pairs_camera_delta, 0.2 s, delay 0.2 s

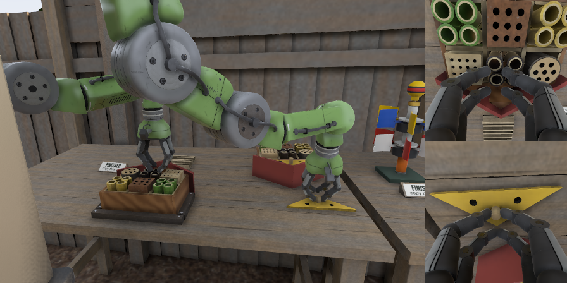R 312 154 772, 7 84 54, -99 -3 17, 10, tips 18 -13 146, 18 13 146, -18 7 146, -18 -4 146. L -174 75 808, 0 96 29, -99 -4 16, 16, tips 18 16 146, 18 -16 147, -18 -16 147, -18 16 146. Base. Camera 404, -2 -96 -29

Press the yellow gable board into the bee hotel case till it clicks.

R: position x=+0 y=-4 z=-1 grip=-10 thumb thumb_x=+0 thumb_y=+11 thumb_z=-4 index index_x=+0 index_y=-15 index_z=-7 middle middle_x=+0 middle_y=-15 middle_z=-7 ring ring_x=+0 ring_y=+16 ring_z=-8 | L: position x=-2 y=-1 z=-2 rotation rx=+0.1 ry=+0.0 rz=+0.1 grip=+2 thumb thumb_x=+0 thumb_y=+1 thumb_z=+0 index index_x=+0 index_y=-3 index_z=+1 middle middle_x=+0 middle_y=+0 middle_z=+1 ring ring_x=+0 ring_y=+0 ring_z=+0 | base forward=+0 left=+0 turn_left=+0.0
